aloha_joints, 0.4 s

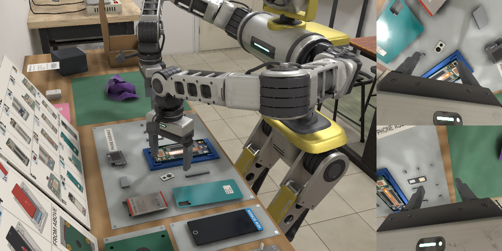R joints 120 43 -121 117 -74 73 -108, 384 -166 82, 0 0 -100, -10 -100 0, 76. L joints 103 32 -108 104 -81 77 -80, 426 109 47, 0 0 -100, 52 -86 0, 92. Torso joints 361. Base. Camera 694 853 596, -34 -80 -50, -92 39 0
[1.798, 0.562, -1.879, 1.812, -1.422, 1.346, -1.397, 0.84, 2.100, 0.747, -2.104, 2.048, -1.293, 1.266, -1.887, 0.69, 0.361, 0.000, 0.000, 0.000]

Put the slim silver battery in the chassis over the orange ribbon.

[1.800, 0.629, -1.931, 1.549, -1.379, 1.353, -1.155, 0.84, 2.101, 0.747, -2.103, 2.048, -1.292, 1.267, -1.888, 0.69, 0.361, 0.000, 0.000, 0.000]
